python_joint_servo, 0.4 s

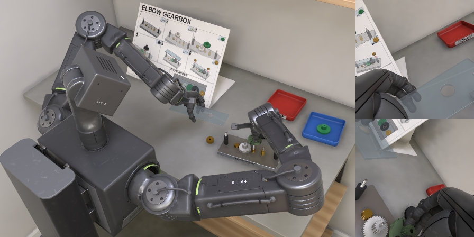R joints 117 59 -121 117 81 -43 29, 506 -183 932, 1 0 -100, 83 56 1, 8, tips 13 29 104, 20 50 105, 5 48 106, -8 34 52, -18 33 47. L joints 123 23 -119 126 66 -68 128, 459 20 953, 6 -22 -97, -97 -26 0, 36, tips 13 -11 104, 20 -64 105, 5 -56 105, -9 -36 47, -18 -35 43. Torso joints 642. Base. Camera -303 -671 1909, 51 52 -69, 66 -75 -8
right.servo_j([2.038, 1.027, -2.114, 2.048, 1.412, -0.745, 0.510])
right.gripper.move(0.008)
right.move_thumb(0.013, 0.029, 0.104)
right.move_index(0.020, 0.050, 0.105)
right.move_middle(0.005, 0.048, 0.106)
right.move_ring(-0.008, 0.034, 0.052)
right.move_little(-0.018, 0.033, 0.047)
left.servo_j([2.147, 0.410, -2.070, 2.195, 1.147, -1.181, 2.237])
left.gripper.move(0.036)
left.move_thumb(0.013, -0.011, 0.104)
left.move_index(0.020, -0.064, 0.105)
left.move_middle(0.005, -0.056, 0.105)
left.move_ring(-0.009, -0.036, 0.047)
left.move_little(-0.018, -0.035, 0.043)
torso.move(0.642)
base.move(0.000, 0.000, 0.000)

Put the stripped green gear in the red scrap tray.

right.servo_j([1.957, 0.788, -2.074, 1.705, 1.479, -0.734, 0.561])
right.gripper.move(0.000)
right.move_thumb(0.013, 0.040, 0.101)
right.move_index(0.019, 0.044, 0.103)
right.move_middle(0.005, 0.042, 0.103)
right.move_ring(-0.008, 0.035, 0.048)
right.move_little(-0.018, 0.033, 0.044)
left.servo_j([2.150, 0.411, -2.068, 2.195, 1.151, -1.182, 2.235])
left.gripper.move(0.021)
left.move_thumb(0.014, -0.023, 0.103)
left.move_index(0.020, -0.059, 0.104)
left.move_middle(0.005, -0.050, 0.103)
torso.move(0.641)
